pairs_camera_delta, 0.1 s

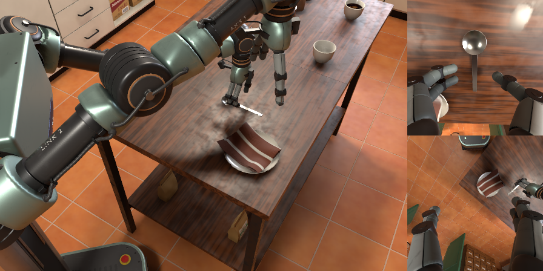R 141 -132 825, 1 65 76, -21 -74 64, 126, tips 0 -75 146, 12 74 147, -12 74 147. L 127 -132 1304, 5 67 74, 54 -64 54, 60, tips 0 39 138, 12 -38 139, -12 -38 139. Camera 951, -1 -65 -76

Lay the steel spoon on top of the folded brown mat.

R: position x=+0 y=+0 z=+0 | L: position x=+1 y=+2 z=+3 rotation rx=+0.0 ry=+0.0 rz=-0.1 grip=-4 thumb thumb_x=+0 thumb_y=-2 thumb_z=-3 index index_x=+0 index_y=+4 index_z=-6 middle middle_x=+0 middle_y=+4 middle_z=-6
